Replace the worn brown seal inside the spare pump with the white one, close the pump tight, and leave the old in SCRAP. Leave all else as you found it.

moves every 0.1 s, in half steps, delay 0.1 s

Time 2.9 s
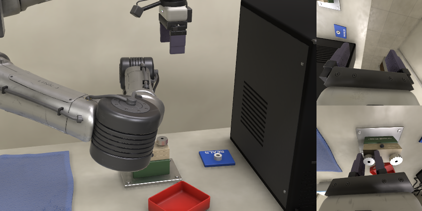C524 R488643503499600500593501537025e487591422 L510600561500600500478500597094e459566624

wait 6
R502498501
hold
hold
R502498501501454498500
R502498501501410498500
R502498501500392500500e504484501
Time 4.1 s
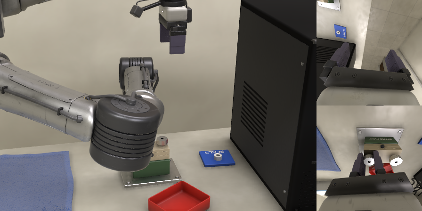C524 R488643503500600500588500548024e487591422 L510600561500600500478500597094e459566624

R502498501500392500500
R502498501500390500500
R502498501500392500500
R502498501500392500500e503484499
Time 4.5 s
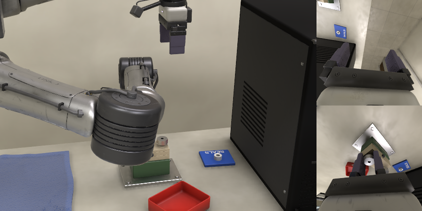C524 R488643503500600500525500597024e488588422 L510600561500600500478500597094e459566624

R502498501500390500500
R502498501500390500500
R502498501500392500500
R502498501500392500500e503482503
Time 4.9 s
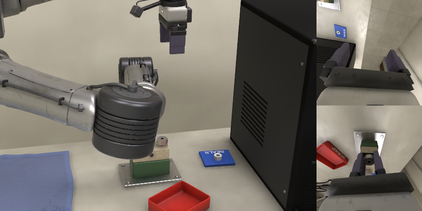C524 R488643503500600500446500584024e488586422 L510600561500600500478500597094e459566624

R502498501500390500500
R502498501500392500500
R502498501500392500500
R502498501500390500500e502486501
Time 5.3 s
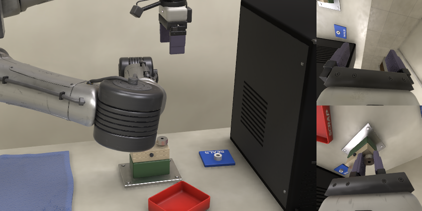C524 R488643503500600500402500519024e489583423 L510600561500600500478500597094e459566624

R502498501500390500500
R502498501500390500500
R502498501500392500500
R502498501500392500500e502484501
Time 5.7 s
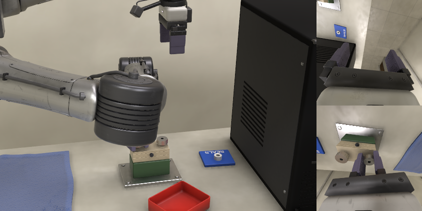C524 R488643503500600500419500441024e489581423 L510600561500600500478500597094e459566624

R502498501500392500500
R502498501500392500500
R502498501500392500500
R502498501500390500500
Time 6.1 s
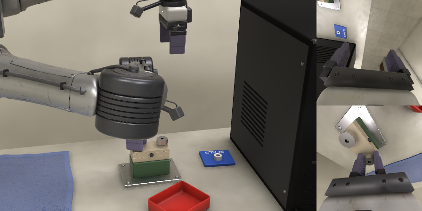C524 R488643503500600500487500401024e489579424 L510600561500600500478500597094e459566624

R502498501500390500500e503486505
R502498501500390500500
R502498501500392500500
R502498501500392500500
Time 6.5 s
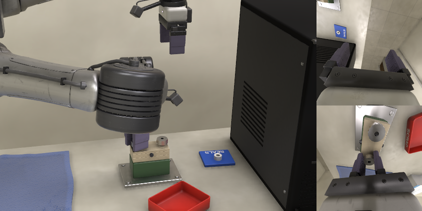C524 R488643503500600500564500423024e490577424 L510600561500600500478500597094e459566624

R502498501500398500510e501486503
R502498501500440500500
R502498501500490500500
R502498501500546500500
